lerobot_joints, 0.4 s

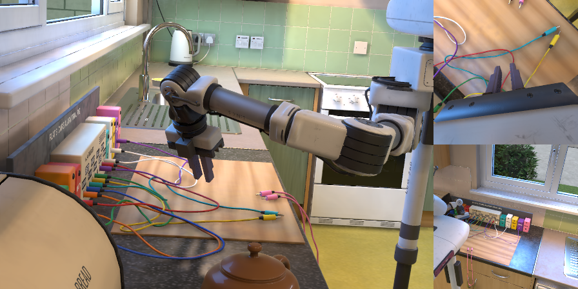R joints -68 92 79 98 59 101 89, 672 89 90, -25 -38 -89, -83 56 -1, 19. Torso joints 631. Base. Camera 705 1407 456, -4 -97 -22, -100 3 7
{"j1.pos": -68.5, "j2.pos": 92.0, "j3.pos": 79.1, "j4.pos": 98.1, "j5.pos": 58.7, "j6.pos": 100.6, "j7.pos": 88.8, "grip.pos": 17, "t1.pos": 631.5, "forward.pos": 0.0, "left.pos": 0.0, "turn_left.pos": 0.0}

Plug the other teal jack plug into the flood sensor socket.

{"j1.pos": -67.5, "j2.pos": 104.0, "j3.pos": 88.0, "j4.pos": 104.2, "j5.pos": 52.9, "j6.pos": 103.1, "j7.pos": 121.2, "grip.pos": 20, "t1.pos": 630.6, "forward.pos": 0.0, "left.pos": 0.0, "turn_left.pos": 0.0}
